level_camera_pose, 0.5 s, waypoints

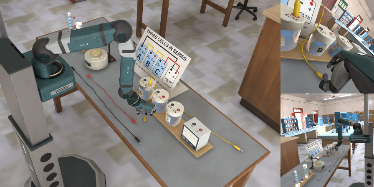R 90 1251 1148, 0 99 10, 100 0 -3, 12, tips 17 27 106, 17 66 108, 6 43 74. Base. Camera 1293, 3 69 73, 100 -5 0
R523813537500599510600500497012t500500500i500500500m500500500 B500500500

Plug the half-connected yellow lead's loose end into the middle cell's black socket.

R523824538500599510600500497006t501504500i501494500
